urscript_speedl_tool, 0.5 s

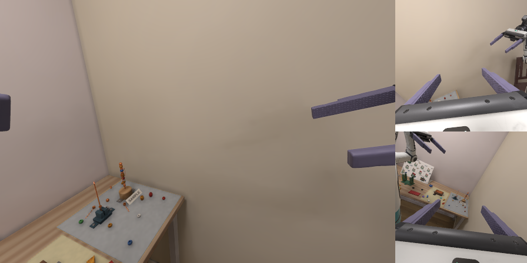R 228 70 228, -87 34 36, 28 -26 92, 128. L -193 8 131, 55 25 80, 80 11 -59, 128. Base. Head -23 18. Camera 558, 0 31 95, 100 0 0

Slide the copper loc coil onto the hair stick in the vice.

speedl(in_tool([0.000, 0.000, 0.000, 0.00, 0.00, 0.00]), a=5) # right
rq_move(0) # right
speedl(in_tool([0.000, 0.000, 0.000, 0.00, 0.00, 0.00]), a=5) # left
rq_move(0) # left
set_base([0.263, -0.021, -0.298])
set_head([0.00, 0.00])
